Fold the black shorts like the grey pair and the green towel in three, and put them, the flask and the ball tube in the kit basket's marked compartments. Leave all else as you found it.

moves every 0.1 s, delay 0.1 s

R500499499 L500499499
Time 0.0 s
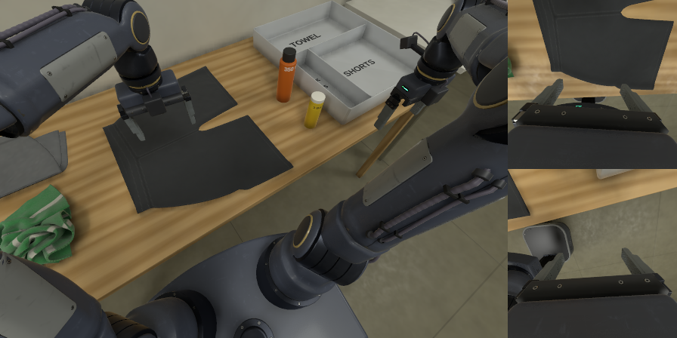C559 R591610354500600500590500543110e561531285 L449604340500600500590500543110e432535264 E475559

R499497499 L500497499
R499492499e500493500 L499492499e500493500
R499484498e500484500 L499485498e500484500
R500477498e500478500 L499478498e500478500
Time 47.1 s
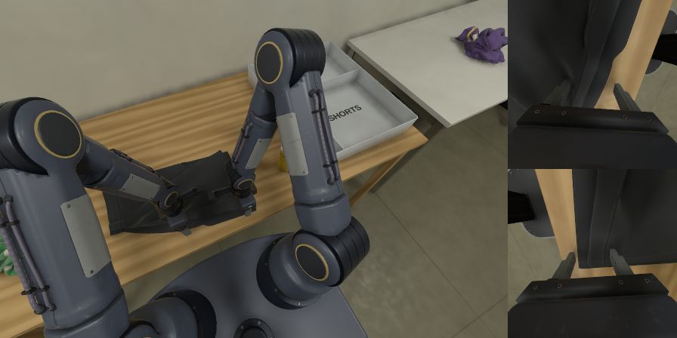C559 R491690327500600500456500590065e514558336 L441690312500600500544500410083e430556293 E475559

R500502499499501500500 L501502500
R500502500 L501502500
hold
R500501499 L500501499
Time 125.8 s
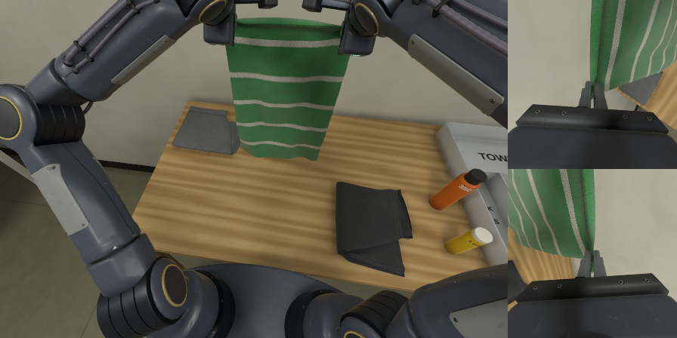C555 R547555379512553584507415553004e576532259 L488555387511553584493585447005e416561316 E508555

R501501503 L501501503
R503503507 L502502507
R504504510 L503504510
R504504511 L504504511
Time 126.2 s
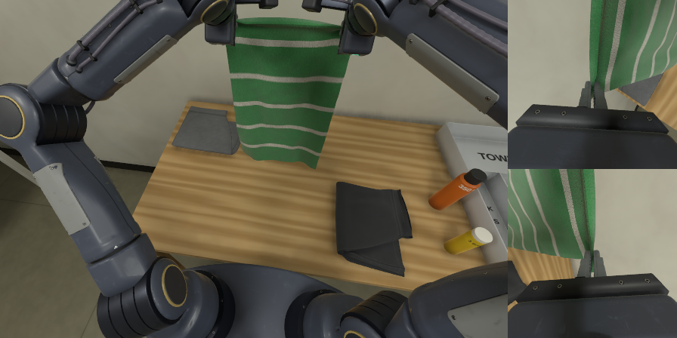C555 R548556380512553584507415553004e575532261 L488556389511553584493585447005e417562317 E508555

R504504511 L504504512
R505505513 L503504513
R505505514 L504505514e506508510
R506506516 L504506516
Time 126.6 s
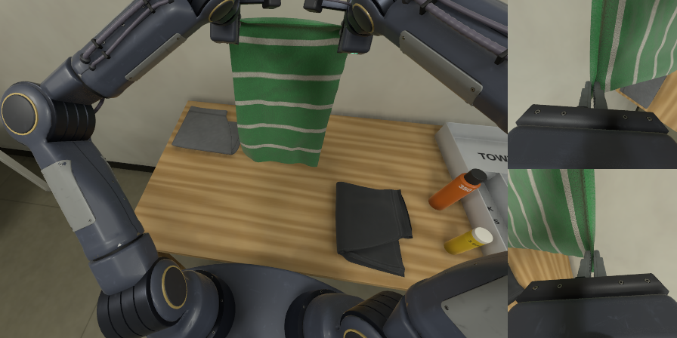C555 R549558387512553584507415553004e574533266 L490559395511553584493585447005e420564320 E508555

R507506517 L505507517
R506507518500501500500 L505507518
R507507519 L505507519
R507508519 L504507519501501500500
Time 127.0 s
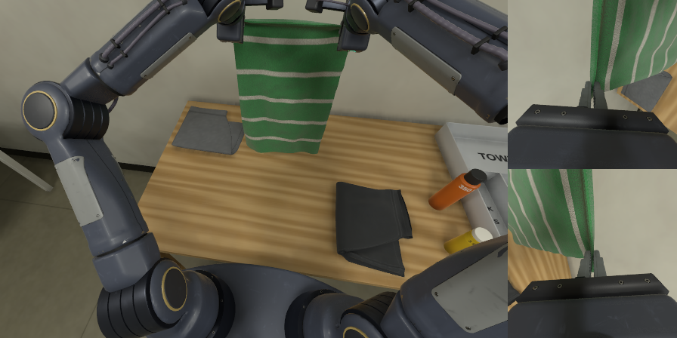C555 R551561393512553584507415553004e573534271 L492562402511553584493585447005e422566323 E508555

R506507519 L505507519e509510511
R506506518 L505507519e511510511
R506506517 L504506518500500500500e511509510
R506506516 L504505516
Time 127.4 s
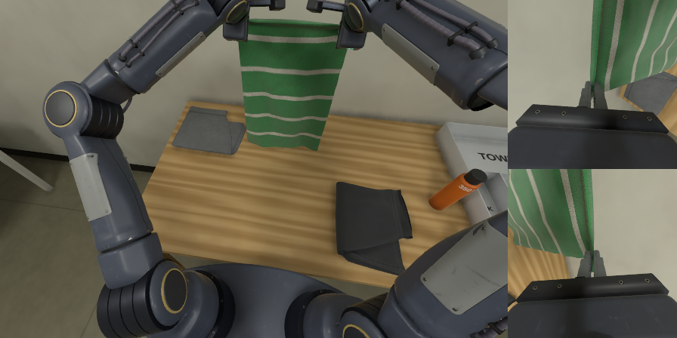C555 R554565402512553584507415553004e571536278 L494565411512553584492585448005e426569327 E508555

R506505515 L503505515
R505505514 L503505514
R505505512 L503505512
R505504510501501500500 L502504511
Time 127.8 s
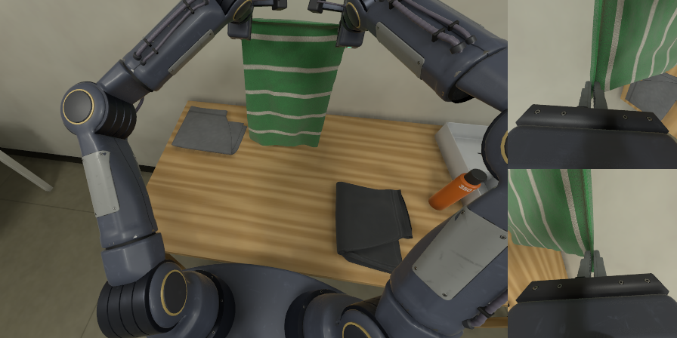C555 R556568410512553584507415553004e570539285 L496568418512553584492585447005e431572330 E508555

R504503509 L502503510
R504502508 L501502508
R503501505 L500502505
hold
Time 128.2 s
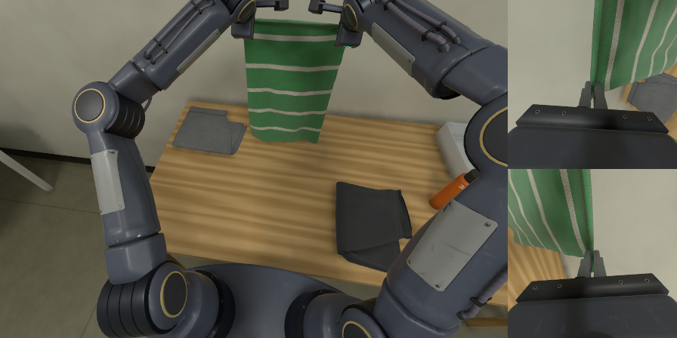C555 R557570414512553584508415552004e570541289 L497570423512553584492585447005e433573332 E508555

hold
hold
hold
hold
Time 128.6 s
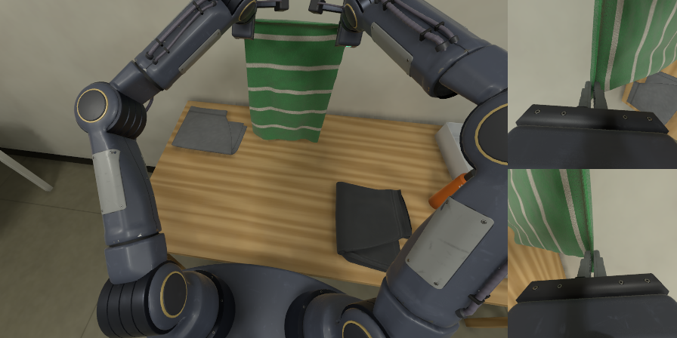C555 R557570414512553584508415552004e570541289 L497570423512553584492585447005e433573332 E508555

hold
hold
hold
hold
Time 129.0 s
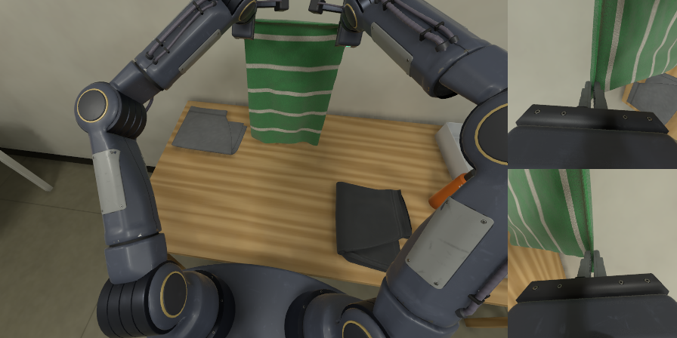C555 R557570414512553584508415552004e570541289 L497570423512553584492585447005e433573332 E508555

hold
hold
hold
hold
